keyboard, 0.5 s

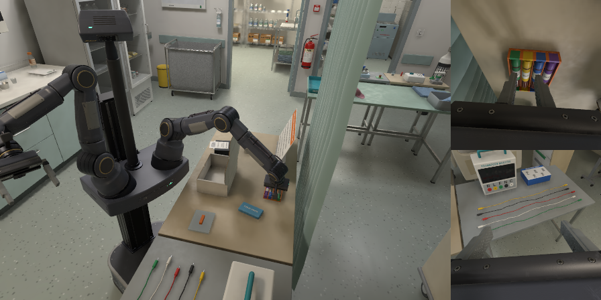R -544 543 593, 65 53 -54, -58 -12 -81, 110. L 275 892 1012, 15 88 45, -95 0 31, 27. Base. Camera 1771, 1 55 84, 100 -3 0

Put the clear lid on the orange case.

L> a34 r33 s53 i6 e30 j2 z51
